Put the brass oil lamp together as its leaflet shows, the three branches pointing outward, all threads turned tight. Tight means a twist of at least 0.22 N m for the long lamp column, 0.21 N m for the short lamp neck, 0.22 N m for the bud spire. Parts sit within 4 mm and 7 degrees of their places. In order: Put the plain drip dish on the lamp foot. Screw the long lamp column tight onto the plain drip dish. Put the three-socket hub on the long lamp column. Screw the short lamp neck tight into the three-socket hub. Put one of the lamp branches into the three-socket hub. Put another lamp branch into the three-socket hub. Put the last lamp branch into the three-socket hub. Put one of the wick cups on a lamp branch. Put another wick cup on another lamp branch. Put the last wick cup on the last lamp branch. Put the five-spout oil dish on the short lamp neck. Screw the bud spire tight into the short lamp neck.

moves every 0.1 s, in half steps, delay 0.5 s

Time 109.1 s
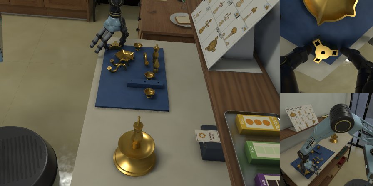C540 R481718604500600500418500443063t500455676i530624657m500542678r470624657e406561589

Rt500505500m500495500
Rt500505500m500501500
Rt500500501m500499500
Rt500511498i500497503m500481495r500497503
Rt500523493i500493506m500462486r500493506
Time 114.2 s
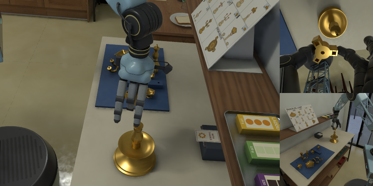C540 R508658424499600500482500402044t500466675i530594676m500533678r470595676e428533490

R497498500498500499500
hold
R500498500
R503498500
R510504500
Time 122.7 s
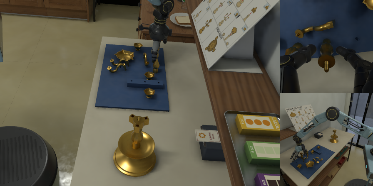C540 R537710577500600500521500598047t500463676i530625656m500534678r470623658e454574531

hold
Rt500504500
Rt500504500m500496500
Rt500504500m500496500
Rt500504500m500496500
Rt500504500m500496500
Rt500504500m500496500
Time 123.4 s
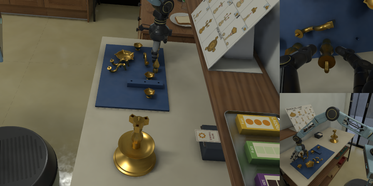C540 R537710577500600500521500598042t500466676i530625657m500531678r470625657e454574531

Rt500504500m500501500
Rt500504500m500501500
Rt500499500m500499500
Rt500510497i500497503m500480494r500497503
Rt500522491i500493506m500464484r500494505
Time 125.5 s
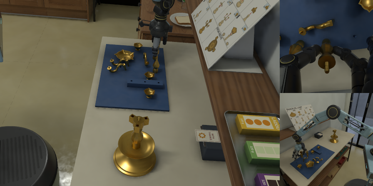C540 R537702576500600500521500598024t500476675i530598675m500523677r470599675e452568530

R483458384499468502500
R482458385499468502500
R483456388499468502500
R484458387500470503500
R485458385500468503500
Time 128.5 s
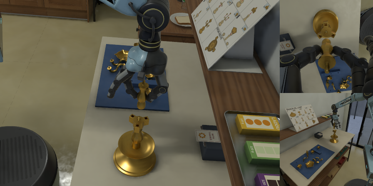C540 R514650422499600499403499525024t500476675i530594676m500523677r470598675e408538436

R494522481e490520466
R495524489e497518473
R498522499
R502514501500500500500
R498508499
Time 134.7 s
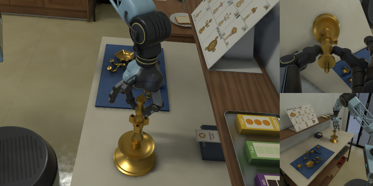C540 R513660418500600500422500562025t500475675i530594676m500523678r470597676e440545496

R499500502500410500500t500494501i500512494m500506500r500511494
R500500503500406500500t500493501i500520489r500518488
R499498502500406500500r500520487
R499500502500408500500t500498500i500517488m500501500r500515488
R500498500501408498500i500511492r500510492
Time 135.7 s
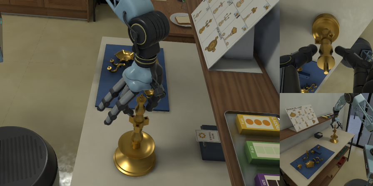C540 R512660418500600499411500454042t500466676i530617663m500531678r470620661e434539487

R500498500502406501500
R498498499502408501500
R498500499501408498500
R500500500501406498500
R500500500500406500500
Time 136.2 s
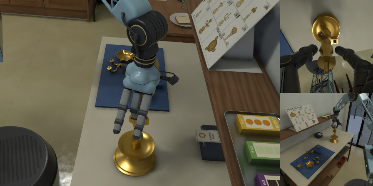C540 R512660418501600499478499402041t500467675i530625657m500531678r470624657e429536478

R500500500500408500500
R500500500502408501500
R500500500502408501500
R501500498500408500500e482504460
R500500500501406498500
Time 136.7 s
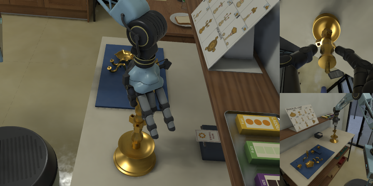C540 R512660418501600500561499421041t500467675i530625657m500531678r470624657e424534469

R498500499501406498500
R500500500500408500500
R502500501500408500500
R500500500500406500500
R501500498500406500500
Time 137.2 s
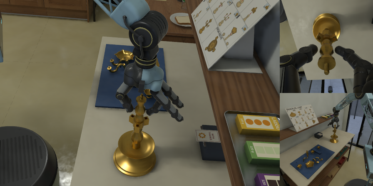C540 R512660418501600501600499496041t500467675i530625657m500531678r470624657e420535460

R502500501500408500500
R500498500500408500500
R498500499500408500500
R500500500500408500500
R502500501500406500500
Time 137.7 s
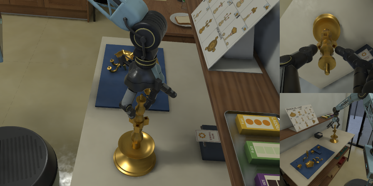C540 R512660418500600501567499575041t500467675i530625657m500531678r470624657e416536451

R502498501500406500500
R500500500500408500500
R499502502500408500500e485516459
R499500502500406500500
R500498500500408500500
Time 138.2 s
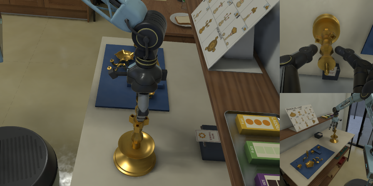C540 R512660418499600500486500599041t500467675i530625657m500531678r470624657e413538442

R500500503502418501500
R500500503500434500500
R500500500501462498500
hold
hold
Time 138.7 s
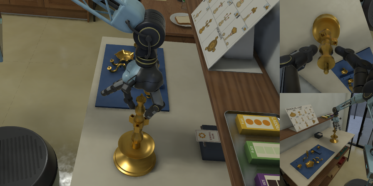C540 R512660418500600499411500545041t500467675i530625657m500531678r470624657e408543431

R500500500500500500500
hold
hold
Rt500501500m500498500e499504494
R499500502t500504500m500495500
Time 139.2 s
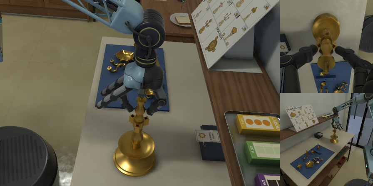C540 R512660418500600499401500515041t500467675i530625657m500531678r470624657e407545428

Re497510488
Rt500504500m500495500
Rt500504500m500495500
Rt500504500m500495500
Rt500504500m500499500
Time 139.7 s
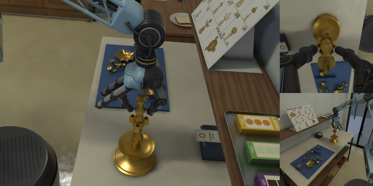C540 R512660418500600499401500515038t500468675i530625657m500529678r470624657e407545427

Rt500505499m500491497
Rt500516494i500496503m500473489r500497503
Rt500527488i500493506m500458478r500493506
Rt500530486i500493506m500455475r500491507
Rt500531486i500492506m500455474r500490508e498504493
Rt500530487i500492506m500455475r500493505
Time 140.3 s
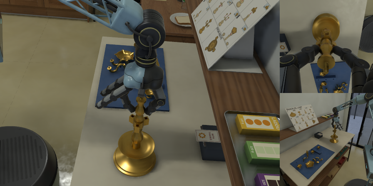C540 R512660418500600499401500515029t500472676i530625657m500525678r470624657e406546426

Ri500492506r500496503e497506490
Ri500492505
R500498500500502500500i500492505r500497502
Ri500494504r500498501
Ri500493504
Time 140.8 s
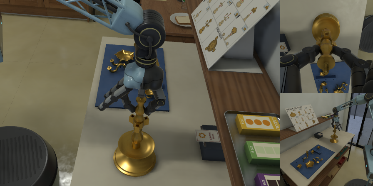C540 R512660418500600499401500515025t500474675i530615665m500522677r470612668e406547425

R500498500500504500500i500495503r500499500
R500498500500528500500i500498501r500497502
R500498500500554500500i500498501r500495503e510480530
R500498500498576499500
R502498501498588499500
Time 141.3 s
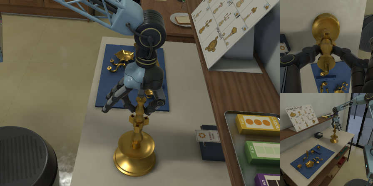C540 R512660418500600499401500516025t500474675i530605672m500522677r470607671e406547424

R500498500500592500500
R500498500500592500500
R500498500500592500500
R500498500500594500500
R501498498499596502500
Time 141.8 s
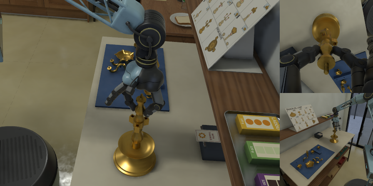C540 R512660418500600500423500563025t500474675i530600674m500522677r470603673e408543431

R501498498499596502500
R500498500500596500500
R501498498498596499500e512490528
R501498498499596502500
R501498498500596500500
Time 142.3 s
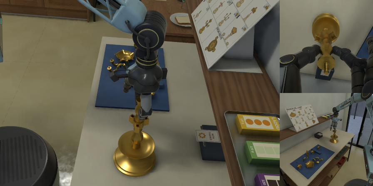C540 R513660418499600501490499599024t500475675i530600675m500522677r470602673e412540438

R501500498500594500500
R500500497499594502500
R500498497499596502500
R500498497498596499500
R500500497498596499500
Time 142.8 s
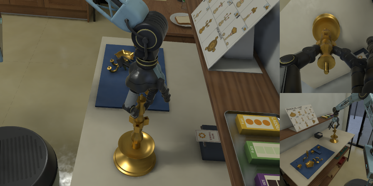C540 R513660418500600502578499563024t500474675i530600675m500522677r470602673e416537449

R498500499499596502500
R498500499499596502500
R498500499500594500500
R498500499500592500500e511500525
R498500499500592500500
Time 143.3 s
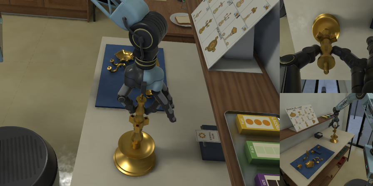C540 R513660417501600501599499488024t500474675i530600675m500522677r470602673e419535456

R498500499500592500500
R498500499499592502500
R498500499500592503500
R498500499500592500500
R498500499500592500500
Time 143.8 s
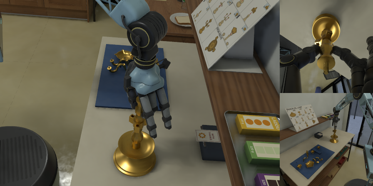C540 R512660417502600500546500411024t500474675i530600675m500522677r470602673e423534467

R498500499500592500500
R498500499499592502500
R498498499499592502500
R498500499500592500500
R498500499500592500500e515510526
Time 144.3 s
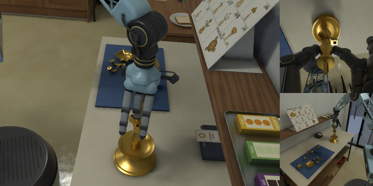C540 R512660418502600500471500404024t500474675i530600675m500522677r470602673e427535474

R498498499500592500500
R498500499500592500500
R498500499500592500500
R498498499499584502500
R498498499499574502500
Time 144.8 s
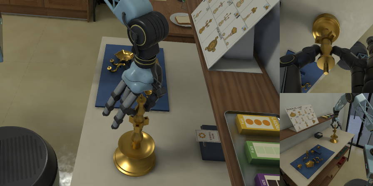C540 R512660418501600499408501460024t500474675i530600675m500522677r470602673e432538484

R498498499500552500500
R498498499
R498498499500504500500
hold
Rt500529487i500499500m500457477r500499500
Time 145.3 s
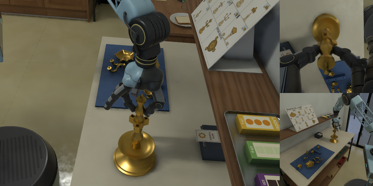C540 R513660418500600499408500540024t500474675i530600675m500522677r470602673e437542492

Rt500514495m500478491
R498498499500500500500t500499500i500501500m500499500r500501500
Ri500501500m500501500
hold
R498500499500482500500t500500499
R498500499500454500500t500499500m500500499r500499500
R497500500500430500500t500495500i500503498m500505500r500502498
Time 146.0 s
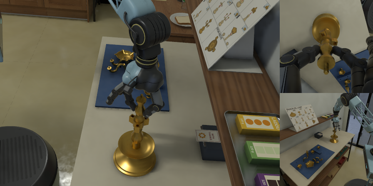C540 R513660418500600499416500555025t500474675i530599675m500523678r470601674e439544494

R499500502500416500500t500493500i500513492m500507500r500506496
R500500500500410500500t500493500i500514491r500512492
R500500500500408500500t500497500i500514490m500503500r500514490
R500498500501408498500t500500501i500512491r500512491
R498500499501408498500i500511491r500512491
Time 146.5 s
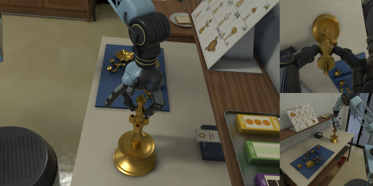C540 R512660418500600499409500541030t500472675i530600675m500525678r470602674e438543492

R498500499500408500500r500508493
R500500500500408500500t500501500i500504496
R500498500500408500500
R498500499500408500500
R498500499500410500500r500501499e479492457
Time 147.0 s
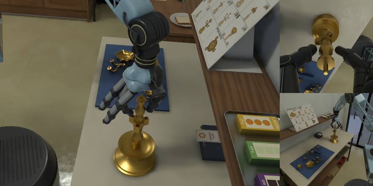C540 R512660418501600499408500461043t500465675i530616664m500531678r470616664e433538485

R500500500502410501500
R501498498503408500500
R503500500501408498500
R500500500500408500500
R500500500500408500500
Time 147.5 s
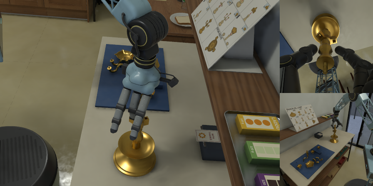C540 R512660417501600499470499405041t500466676i530624657m500531678r470624657e428535476

R501500498500410500500
R501500498501410498500
R502498501500408500500
R500498500500408500500
R500500503502406501500
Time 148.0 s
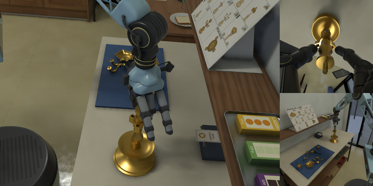C540 R512660417501600500553499415041t500466676i530624657m500531678r470625657e423534466

R500500500502404501500
R502500501500404500500
R502500501501406498500
R499500502500404500500e484508461
R500500500500404500500
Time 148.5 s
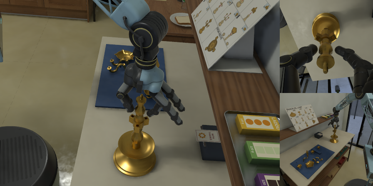C540 R513660417501600501600499493041t500466676i530624657m500531678r470625657e419535456

R499500502500404500500
R500500503500406500500
R499498502500406500500
R500500500500404500500
R499500502502404501500
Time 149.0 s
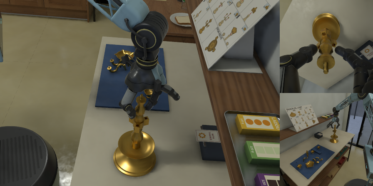C540 R513660417500600501567500574041t500466676i530624657m500531678r470625657e415537446

R499500502502406501500
R500500500501408498500
R499500502501408498500e483518463
R497500500500408500500
R498500499500412500500
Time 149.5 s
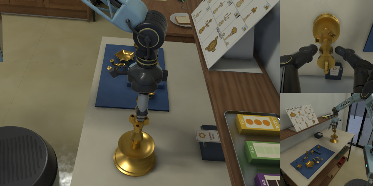C540 R513660418499600500492500600041t500466676i530624657m500531678r470625657e412539440

R500500500500420500500
R499500502500436500500
R500500500500464500500
hold
hold
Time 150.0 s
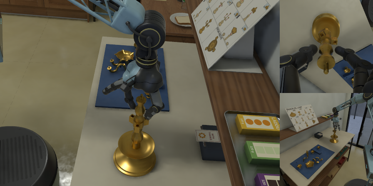C540 R512660418499600499414500551041t500466676i530624657m500531678r470625657e408544429

hold
Rt500502500m500499500
R499500502t500505500m500496500
hold
Rt500505500m500496500
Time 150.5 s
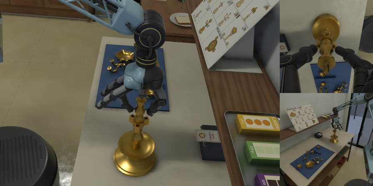C540 R512660418500600499401500514041t500466676i530624657m500531678r470625657e407546426

Rt500505500m500496500
Rt500505500m500496500
Rt500500499m500496500
Rt500501500m500500501
Rt500513496i500497503m500482494r500497503
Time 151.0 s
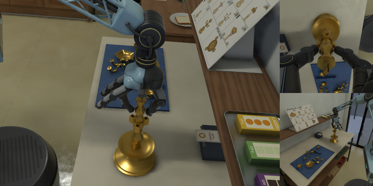C540 R512660418500600499401500515033t500471676i530624657m500527678r470625657e406546426

Rt500525490i500494505m500465484r500495505
Rt500533485i500493506m500455475r500493506
Ri500492506r500492506
Ri500492506m500455475r500492506
Ri500492506r500492506
Ri500492505r500492505
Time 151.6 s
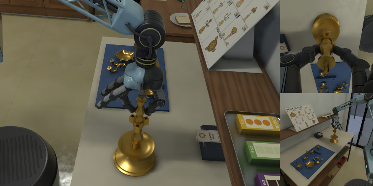C540 R512661418500600499401500515026t500474676i530622659m500523678r470623658e407546426

Ri500492505r500492505
Ri500492505r500492505
Ri500492505r500492505
R497498500500508500500i500492504r500492505
R497498500500532500500i500493504r500493503
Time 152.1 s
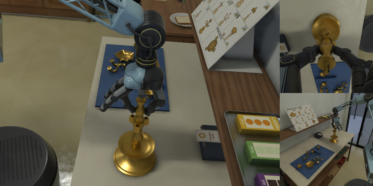C540 R512661418500600499401500515025t500475675i530611668m500523677r470611668e407546426

R498498499500556500500
R500498500500576500500i500496502r500497501
R500498500500588500500r500497501e510484527
R500498500500594500500
R500498500500596500500
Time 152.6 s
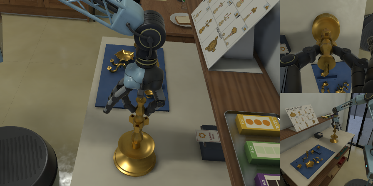C540 R512661418500600499403500525025t500475675i530599674m500523677r470599675e407546427

R500498500499596502500
R500498500499596502500
R500498500498596499500
R500498500498594499500
R500498500500594500500e512490528
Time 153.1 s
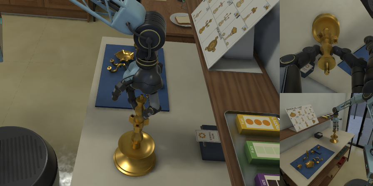C540 R513661418499600500443499582025t500475675i530595676m500523677r470595676e410543433

R500498500499596502500
R500498500499596502500
R500498500500594500500
R498498499500594500500
R498498499499596502500
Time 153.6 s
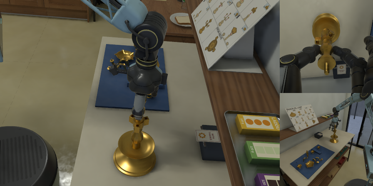C540 R513661418500600501528499596025t500475675i530595676m500523677r470594676e413539442

R500498500499596502500
R498498499498596499500
R498498499500596500500e510496530
R500498497499594502500
R500498497499594502500
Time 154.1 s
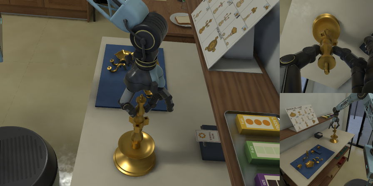C540 R513661417500600502595499530025t500475675i530595676m500523677r470594676e418536453

R498498499499596502500
R498498499500596500500
R498498499500594500500
R498498499499594502500
R498498499499596502500e516502529
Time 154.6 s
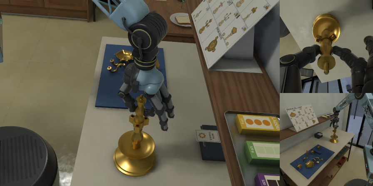C540 R512661417501600501583500445025t500475675i530595676m500523677r470594676e421535462

R497498498500596500500
R497498498500596500500
R497498498500596500500
R498498499500594500500
R497498498500592500500
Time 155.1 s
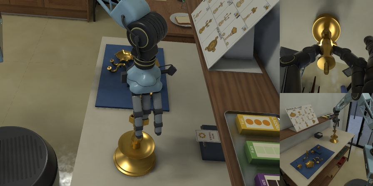C540 R512661418501600500518500402025t500475675i530595676m500523677r470594676e425535470

R497498498500592503500
R498498499500594503500
R498498499500594500500
R497498498500590500500
R497498498500584500500
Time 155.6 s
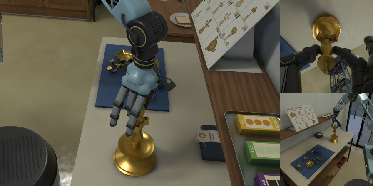C540 R512661418502600499429501430025t500475675i530595676m500523677r470594676e430536480

R497498498499574502500
R496498499499562502500
R497498498500548500500
R497498500500536500500
R497498500500526500500
